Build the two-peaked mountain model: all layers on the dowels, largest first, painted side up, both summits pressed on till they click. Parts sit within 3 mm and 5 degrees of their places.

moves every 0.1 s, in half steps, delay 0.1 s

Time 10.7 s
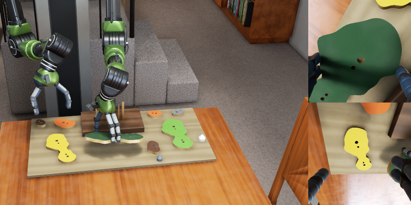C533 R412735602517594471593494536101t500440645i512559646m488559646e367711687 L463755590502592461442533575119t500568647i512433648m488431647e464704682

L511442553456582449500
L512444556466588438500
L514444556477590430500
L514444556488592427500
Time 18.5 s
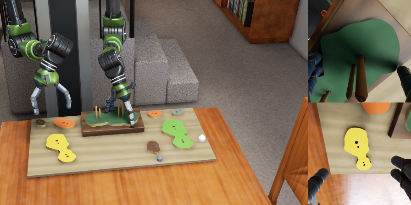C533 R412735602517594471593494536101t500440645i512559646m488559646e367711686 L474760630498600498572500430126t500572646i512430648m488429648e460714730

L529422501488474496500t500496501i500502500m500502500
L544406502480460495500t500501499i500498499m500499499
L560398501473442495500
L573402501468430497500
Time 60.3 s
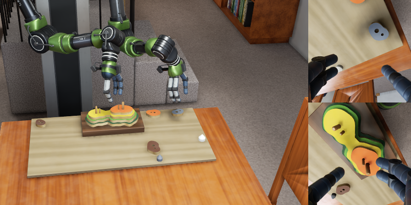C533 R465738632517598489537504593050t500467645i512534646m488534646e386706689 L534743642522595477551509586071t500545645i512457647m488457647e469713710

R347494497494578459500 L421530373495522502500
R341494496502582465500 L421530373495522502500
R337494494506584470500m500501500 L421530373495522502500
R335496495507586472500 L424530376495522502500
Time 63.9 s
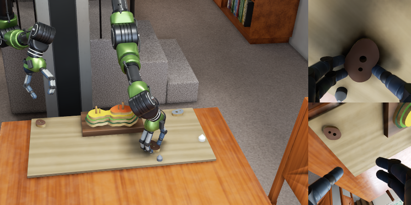C533 R397735627529581450594465497053t500465646i512534647m488534647e342713715 L509769591500600499570500571039t500528645i512469646m488475646e476685659

L499488502t500491498i500510498m500504499
L499478502t500492498
L499468502500502500500t500493499i500509499m500503500
L497460505498506499500t500494499m500502500
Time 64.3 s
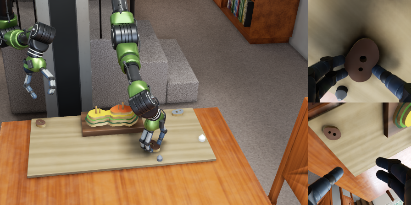C533 R397735627529581450594465497053t500465646i512534647m488534647e342713715 L509768591500600499571500571039t500528645i512470646m488475646e476686659

L492456512496512498500
L482454522493526496500t500494499i500508499
L472454533489540495500t500495499i500507499m500501500
L461452545485558490500t500496499i500506499
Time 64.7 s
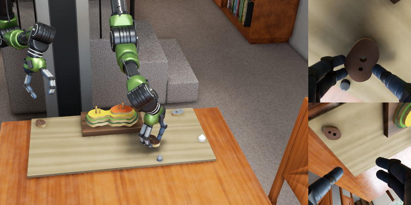C533 R397735627529581450594465497053t500465646i512534647m488534647e342713715 L508762592501600498575501567039t500528645i512469647m488474646e474691665

L453446557480572486500t500497499m500500499
L446442567479586480500i500505499
L442436574476594477500i500507499
L438434578480600474500t500494499i500509498m500502500
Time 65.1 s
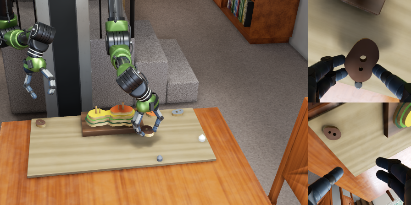C533 R397735627529581450594465497053t500465646i512534647m488534647e342713715 L502756598504599489590501543040t500529645i512469647m488474646e467705685

L437432580484602474500t500491498i500511497m500504499
L436432578494604477500t500490498m500505500
L437436576504604479500i500511498
L436446573517604484500t500491498m500503500
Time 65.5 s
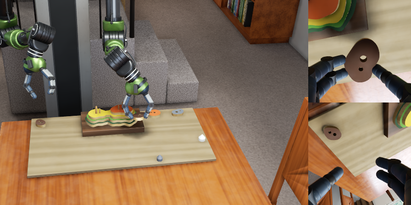C533 R397735627529581450594465497053t500465646i512534647m488534647e342713715 L491744611507597476598489485039t500528645i512470647m488475645e461713710

L437460571527604487500t500493498i500509498
L438478569532604489500t500495499i500508499m500501500
L441492569533602492500t500496500i500507499
L446502562529592497500i500506499m500500499
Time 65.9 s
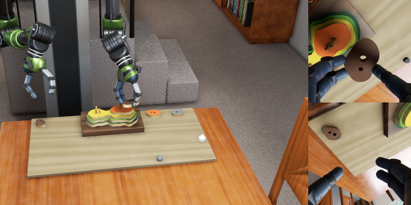C533 R397735627529581450594465497053t500465646i512534647m488534647e342713714 L481738622503599485574488434039t500528645i512470647m488475646e460714723

L453510553525578499500
L467514539518558500500t500497499i500505499m500499500
L478516525513538502500
L488512514
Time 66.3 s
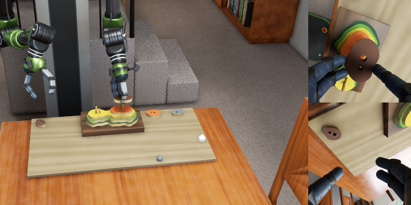C533 R397735627529581450594465497053t500465646i512534647m488534647e342713714 L473739630501600499537498407040t500529646i512469647m488474646e460714728

Lt500496499i500507499m500502500
Lt500494499i500509498m500504499
Lt500493499m500504499
Li500509498
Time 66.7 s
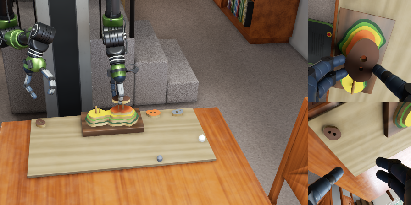C533 R397735627529581450594465497053t500465646i512534647m488534647e343713714 L472740632500600502529501404040t500529645i512470647m488474646e460714729

Lt500494499i500507499m500502500
L499500502t500495499m500501500
L501504503501502498500t500496499i500506499
L503508504502502496500t500497499i500506499
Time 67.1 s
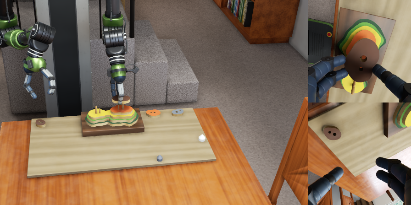C533 R397735627529581450594465497053t500465646i512534647m488534647e342713714 L472740632500600502529502404040t500529645i512470647m488475646e460714729

L503510504i500505499m500500501
L501512503
L499514502501500498500t500495499i500507498m500501499
L499514502m500502499
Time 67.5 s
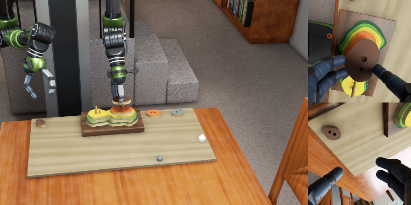C533 R397735627529581450594465497053t500465646i512534647m488534647e343713714 L472742632501600503528502404041t500529645i512470647m488474647e460714729

L499514502
L499514502i500507499
L499514502t500493499i500509499m500503500
L499514502i500509498
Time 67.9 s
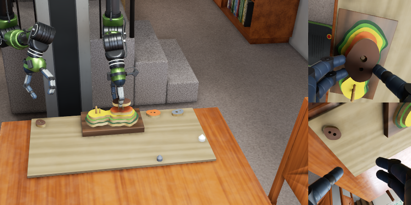C533 R397735627529581450594465497053t500465646i512534647m488534647e343713714 L472744632502600503528502404040t500529645i512470646m488475646e460714730

L499514502
L499514502t500495499i500507498m500502499
L501514503t500496499i500506499m500501499
L501514503t500497500i500505499m500499500
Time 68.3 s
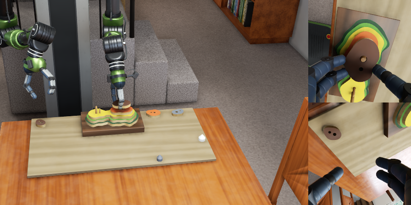C533 R397735627529581450594465497053t500465646i512534647m488534647e343713714 L472747632502600503528502404039t500529645i512470647m488475646e460714730

L501512503
L499512502t500496499i500507499m500501500
L499512502t500495499
L499512502t500496499i500506499
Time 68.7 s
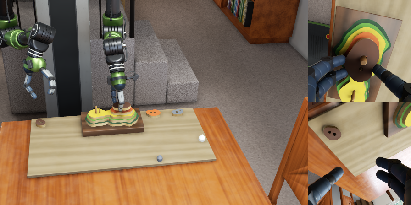C533 R397735627529581450594465497053t500465646i512534647m488534647e343713714 L472749632502600503528502404041t500529646i512470647m488474646e459714731

L499510502
Lt500497499m500501500
Li500505499
hold
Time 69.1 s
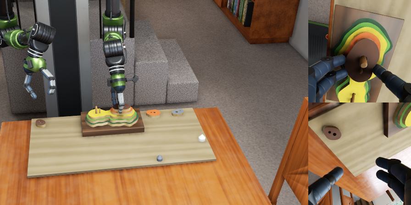C533 R397735627529581450594465497053t500465646i512534647m488534647e343713714 L472751632502600503528502404040t500529645i512470647m488474646e459714731

Lt500495499i500507498
Lt500494499i500508498m500503499
Lt500495499i500506499m500502499
Lt500499500i500502500m500501500
L499500502t500501500i500499500m500499500
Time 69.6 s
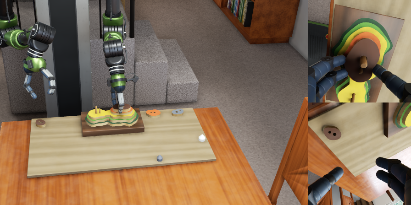C533 R397735627529581450594465497053t500465646i512534647m488534647e343713714 L472751632502600503528502404040t500529645i512470646m488475646e459714732

Lt500503500i500498500m500497500
Lt500504500i500496500m500496500
Lt500504500i500496500m500495500
Lt500510500i500490500m500484500
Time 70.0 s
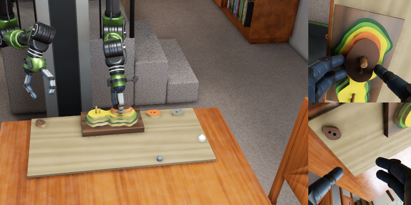C533 R397735627529581450594465497053t500465646i512534647m488534647e343713714 L472751632502600503528502404046t500532645i512467647m488472646e459714732

Lt500509500i500493500m500487500
Lm500491500
hold
hold
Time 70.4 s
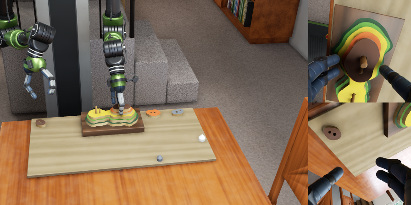C533 R397735627529581450594465497053t500465646i512534647m488534647e343713714 L472751632502600503528502404065t500542645i512460647m488459646e459714732

hold
R499494502 L499494502
R499480502e500482500 L499480502e499482502
R499462502e500464500 L499462502e499464502
R499448502e500448500 L499448502e499448502
R499446502e499444502 L501446503e499444502
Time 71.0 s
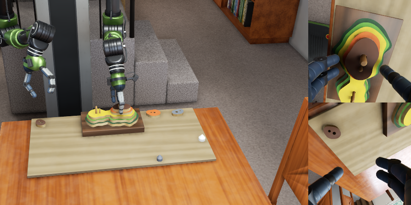C533 R397733627529581450594465497053t500465646i512534647m488534647e343711714 L472749632502600503528502404065t500542645i512459647m488459646e459712731

R499456502e499452502 L501456503e499452502
hold
hold
hold
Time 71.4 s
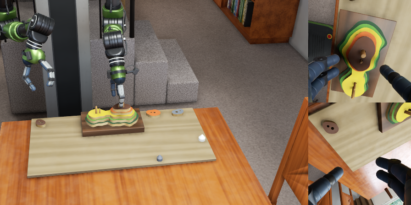C533 R397726627529581450594465497053t500465646i512534647m488534647e343704714 L472742632502600503528502404065t500542645i512459647m488459646e459704732

hold
L503494504496492500500t500502500i500498500m500499500
L510492507489482499500m500498500
L521486513481462497500
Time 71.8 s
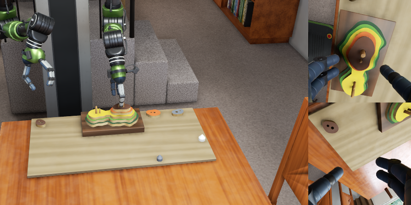C533 R397725627529581450594465497053t500465646i512534647m488534647e343703715 L473741632502600502530501405067t500542645i512459647m488459646e459704732

L532482516474444498500
L542478519466428501500
L549478523460416504500
L554482527461408507500
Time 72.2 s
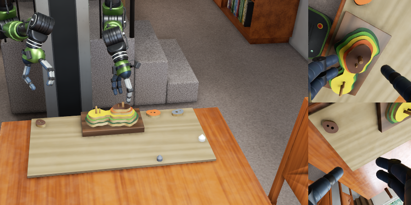C533 R397725627529581450594465497053t500465646i512534647m488534647e342703715 L477738634504599489557489418069t500543645i512458647m488458646e459703738

L556488531464402509500
L559496534473398513500
L560506537480394517500
L560520541486392520500
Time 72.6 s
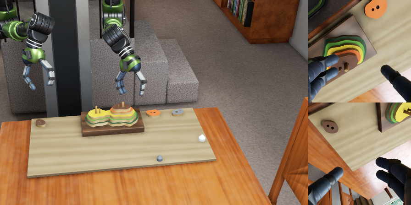C533 R397725627529581450594465497053t500465646i512534647m488534647e343703714 L485737638507597475587481454069t500543645i512458647m488458646e458702745

L559532543489390521500
L560544546491390522500
L560554546491390522500
L558560545491390522500
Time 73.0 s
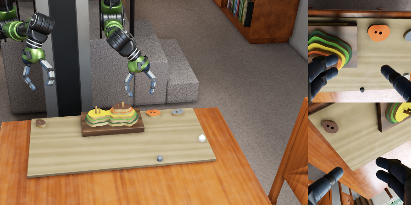C533 R397725627529581450594465497053t500465646i512534647m488534647e343703714 L494741645511596473599491512069t500543645i512458647m488458646e457702742

L555562546489394521500
L547554540491408518500
L539546533493426514500
L525528522495452509500
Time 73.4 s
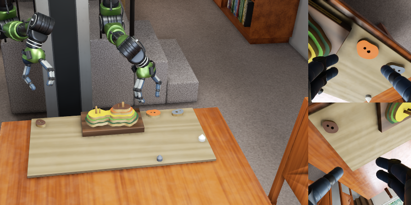C533 R397725627529581450594465497053t500465646i512534647m488534647e343703714 L504752652515596475574506567069t500543645i512458647m488458646e456703737

hold
hold
hold
L499500502
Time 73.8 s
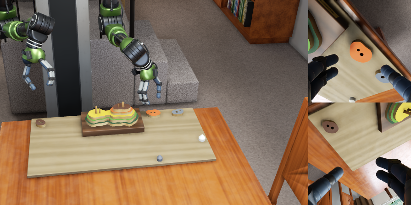C533 R397725627529581450594465497053t500465646i512534647m488534647e343703715 L506754654516596476562509578069t500543645i512458647m488458646e456704735

hold
L499502502502500501500
L501508498507500504500
L504518496513500509500
L507536490525500517500
L509550487533500523500
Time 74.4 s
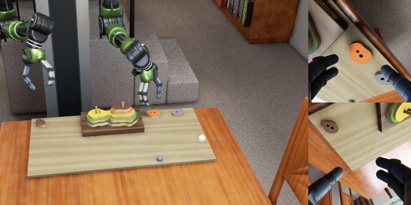C533 R397725627529581450594465497053t500465646i512534647m488534647e343703715 L507756654515597479562508578069t500543645i512458647m488458646e457704733

L508560484535500524500
L506558488530500520500
L505550494
L503536499510500507500t500496500i500504500m500505500
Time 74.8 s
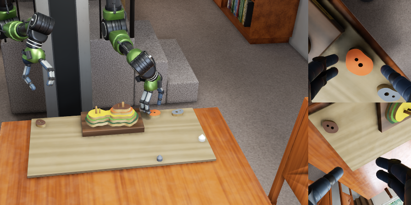C533 R397725627529581450594465497053t500465646i512534647m488534647e343703714 L508764652503600496561502579069t500543645i512458647m488458646e462704720

L499522502t500488500i500512500m500512500
Lt500488500i500512500m500512500
Lt500489500i500512500m500511500
Lt500496500i500503500m500503500
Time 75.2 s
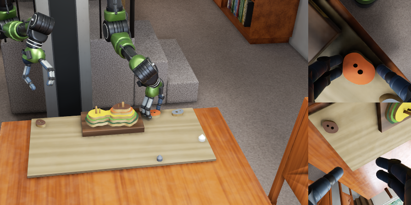C533 R397725627529581450594465497053t500465646i512534647m488534647e342703715 L508769652499600500561500579051t500534645i512466647m488466646e463704717

Lt500492498i500505499m500505499
Lt500487497i500508498m500509498
hold
Lt500486497i500511498m500511498
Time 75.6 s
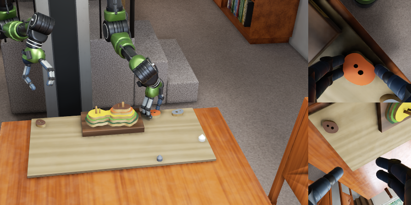C533 R397725627529581450594465497053t500465646i512534647m488534647e342703715 L508769652499600500561501579046t500532645i512469647m488468646e463704717

Lt500487497
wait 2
L500494500
L500484500
L499468502
L499454502497498496500
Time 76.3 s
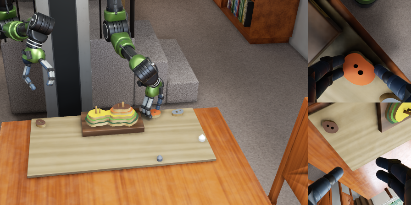C533 R397725627529581450594465497053t500465646i512534647m488534647e342703715 L508769652499600500561501579046t500532645i512469647m488468646e463704717

L494446504490492493500
L488444501479484489500
L479448498466468487500
L469452495454454485500
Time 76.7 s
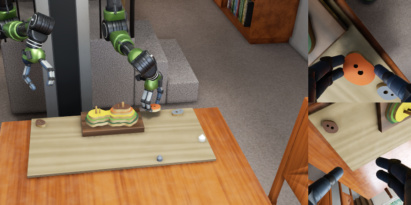C533 R397725627529581450594465497053t500465646i512534647m488534647e342703715 L508761652502600496559502581046t500532645i512469647m488468646e462704719

L460456491445440490500
L452456489439428496500
L446454486437420509500
L443452485440414521500
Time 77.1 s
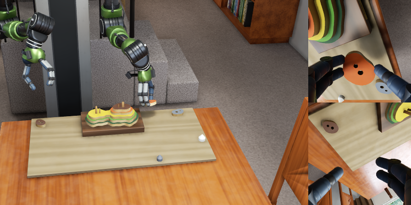C533 R397725627529581450594465497053t500465646i512534647m488534647e342703715 L501753649516593468530526592046t500532645i512469647m488468646e458704730

L439450483444412535500
L436448481450412546500
L435448478459410558500
L433450477467410569500
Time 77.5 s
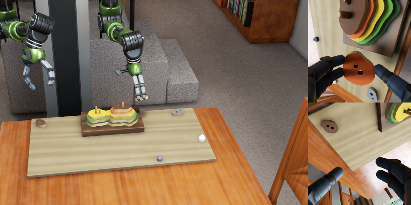C533 R397725627529581450594465497053t500465646i512534647m488534647e343703715 L492746645521584450480554582046t500532645i512469647m488468646e455703738

L435454474476408573500
L433460473486408576500
L433470473492408577500
L433478473500408576500
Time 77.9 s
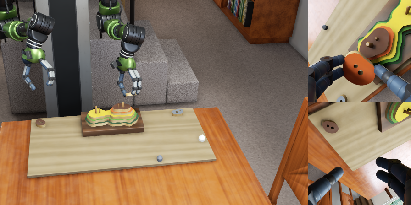C533 R397725627529581450594465497053t500465646i512534647m488534647e343703714 L482739641516584447427545551046t500532645i512469647m488468646e454703739

L433484473503406573500
L433490473509404572500
L433494473514402565500
L434500471522402558500
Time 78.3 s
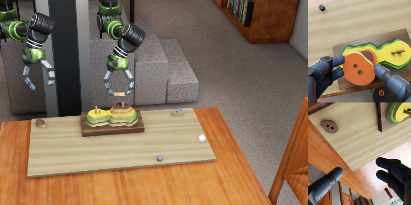C533 R397725627529581450594465497053t500465646i512534647m488534647e343703715 L471736636508589455401511505046t500532645i512469647m488468646e454703739

L436506472531404549500
L437510470536404543500
L438512471541404534500
L438516471543404526500
